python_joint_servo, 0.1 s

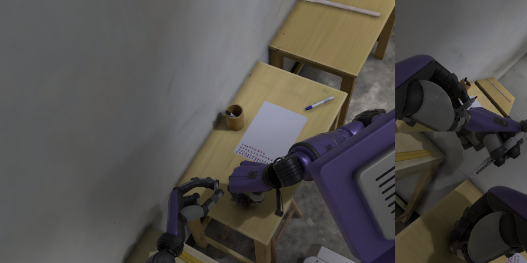R joints 33 29 -54 128 13 -93 51, 597 -121 729, 0 0 -100, 98 20 0, 0, tips 27 68 217, 42 94 219, 10 94 218, -17 71 104, -37 71 94. L joints 43 33 -49 99 107 -42 22, 669 -35 923, -47 -84 -28, -87 49 0, 7, tips 26 -70 217, 41 -103 218, 11 -104 219, -18 -75 98, -39 -73 89. Torso joints 410. Camera 194 469 2432, 37 -39 -85, -85 -51 -14
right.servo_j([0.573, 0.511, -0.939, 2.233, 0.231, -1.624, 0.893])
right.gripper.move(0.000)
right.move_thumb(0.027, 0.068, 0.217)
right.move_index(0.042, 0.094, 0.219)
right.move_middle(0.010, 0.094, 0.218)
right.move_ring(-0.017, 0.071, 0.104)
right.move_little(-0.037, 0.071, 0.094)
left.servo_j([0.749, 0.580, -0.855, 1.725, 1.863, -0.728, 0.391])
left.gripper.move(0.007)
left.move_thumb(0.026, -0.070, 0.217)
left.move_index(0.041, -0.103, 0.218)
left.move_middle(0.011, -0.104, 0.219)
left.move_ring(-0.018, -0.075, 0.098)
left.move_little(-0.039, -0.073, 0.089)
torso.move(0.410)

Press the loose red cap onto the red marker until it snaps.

right.servo_j([0.579, 0.506, -0.932, 2.246, 0.241, -1.646, 0.896])
right.move_thumb(0.027, 0.072, 0.216)
right.move_index(0.041, 0.091, 0.218)
right.move_middle(0.011, 0.092, 0.218)
right.move_ring(-0.018, 0.072, 0.099)
right.move_little(-0.037, 0.072, 0.091)
left.servo_j([0.751, 0.577, -0.860, 1.719, 1.855, -0.725, 0.396])
left.gripper.move(0.000)
left.move_thumb(0.026, -0.091, 0.209)
left.move_index(0.039, -0.094, 0.215)
left.move_middle(0.010, -0.093, 0.213)
left.move_ring(-0.018, -0.076, 0.097)
left.move_little(-0.038, -0.073, 0.089)
